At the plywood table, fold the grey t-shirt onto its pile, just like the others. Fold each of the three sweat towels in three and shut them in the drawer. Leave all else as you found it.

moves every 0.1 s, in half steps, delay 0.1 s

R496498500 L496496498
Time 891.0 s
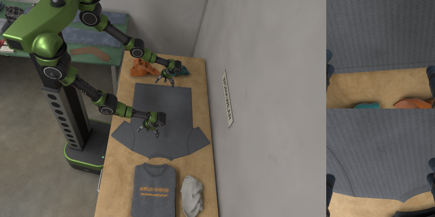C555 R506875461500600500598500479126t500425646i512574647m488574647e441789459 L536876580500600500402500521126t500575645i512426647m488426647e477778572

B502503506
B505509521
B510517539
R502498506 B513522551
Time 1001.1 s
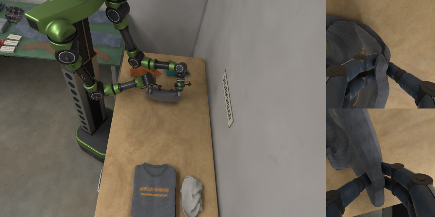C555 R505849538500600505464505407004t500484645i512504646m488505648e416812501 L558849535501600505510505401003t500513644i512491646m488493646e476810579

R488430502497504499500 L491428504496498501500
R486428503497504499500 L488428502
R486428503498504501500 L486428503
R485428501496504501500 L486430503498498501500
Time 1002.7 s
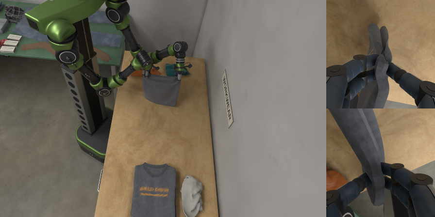C555 R498807539500600500458500409004t500484645i512504646m488505648e427807506 L551807536500600500513500401003t500513644i512491646m488493646e485806576

hold
L496496500
hold
hold
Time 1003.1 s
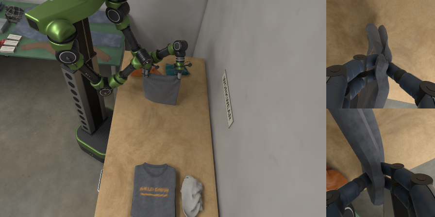C555 R497805539499600500458500409004t500484645i512504646m488505648e428807506 L551805536500600500513500401003t500513644i512491646m488493646e486805576

hold
hold
R495498498
hold
hold
R495498498
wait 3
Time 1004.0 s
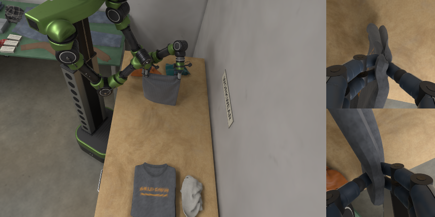C555 R497805538499600500458500409004t500484645i512504646m488505648e428807506 L550805536500600500513500401003t500513644i512491646m488493646e486805576

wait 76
R496504495501498497500 L498504494
R496512489501496497500 L498512488
R497524480504492499500 L496524478502502499500
R496534472504490500500 L496532472504504499500
R494540468504488500500 L495538465
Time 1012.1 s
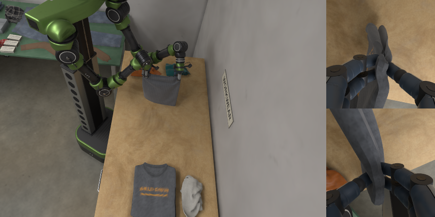C555 R497807537500600501459501409004t500484645i512504646m488505648e426808505 L551807535500600501513501401003t500513644i512491646m488493646e485806576

R495542465504486499500 L495542465504504499500
R495542465504486499500 L495542465504504499500
R495544465504486499500 L495542465504504500500
R495544465504486500500 L495542465504504500500
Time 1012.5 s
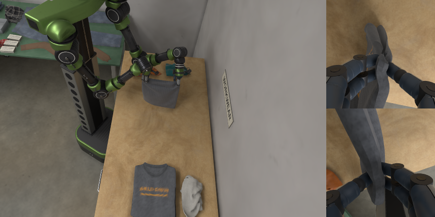C555 R497814532500600503466503406004t500484645i512504646m488505648e422810502 L550814530500600503511503401003t500513644i512491646m488493646e483806574

R493544466504484500500 L495542465
R495544465504484499500 L497544465502504499500
R496542467504486499500 L498542467504504499500
R496536472504488499500 L497536471504504499500
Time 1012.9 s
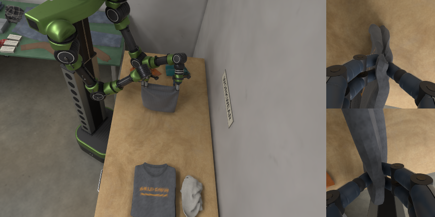C555 R497821527500600505474505403004t500484645i512504646m488505648e419811499 L550821524500600505509505401003t500513644i512491646m488493646e481807573

R496526478 L496526478
R495516487502494499500 L497514486
hold
L497500499
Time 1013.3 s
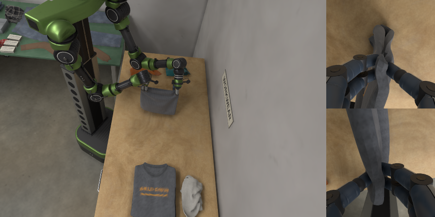C555 R497826523500600507480507402004t500484645i512504646m488505648e416812497 L550826520500600507507507401003t500513644i512491646m488493646e480807572

hold
hold
B500499500
B503495500
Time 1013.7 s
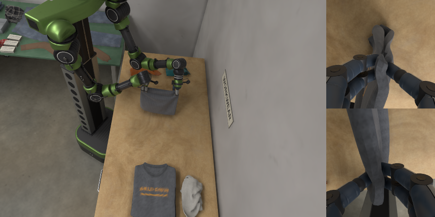C555 R496827522500600507480507402004t500484645i512504646m488505648e416812497 L550827520500600507507507400003t500513644i512491646m488493646e480807572

B506489500
B510481500
B514474500
B518468500
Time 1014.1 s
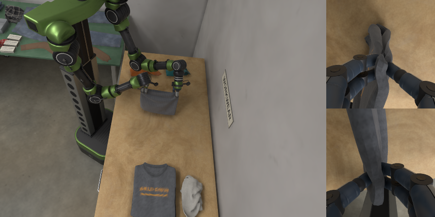C555 R496827517500600507480507402004t500484645i512504646m488505648e416812493 L550827514500600507507507400003t500513644i512491646m488493646e480807567

B521462500
B524456500
B527451500
B529447500
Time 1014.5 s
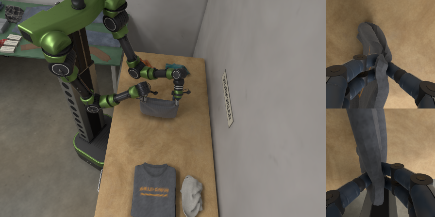C555 R496827497500600507480507402004t500484645i512504646m488505648e415812475 L549827495500600507507507400003t500513644i512491646m488493646e480807549

B531443500
B533440500
B534437500
B535435500
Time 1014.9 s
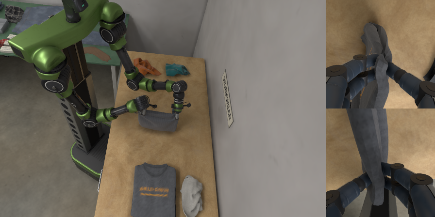C555 R495827470500600507480507402004t500484645i512504646m488505648e414812449 L548827467500600507507507400003t500513644i512491646m488493646e479807523

B536434500
B536434500
B535435500
L498498501 B535437500
